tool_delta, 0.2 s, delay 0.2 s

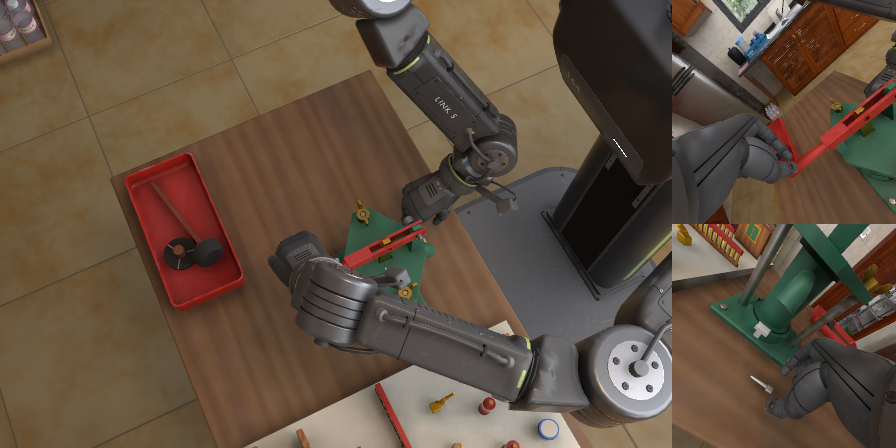R 110 1111 466, 0 100 0, -93 0 -38, 21, tips 13 16 105, 12 63 105, 5 37 62, -8 34 55, -18 33 50. L -52 899 313, 0 100 0, 46 0 -89, 0, tips 13 -31 105, 14 -47 105, 5 -37 62, -8 -34 55, -18 -33 50. Base. Camera 1148, -2 92 39, 100 3 0

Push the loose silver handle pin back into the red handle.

R500499522500500500490t500507500i500492500m500500500r500500500l500500500 L500500500t500500500i500500500m500500500r500500500l500500500 B500500500
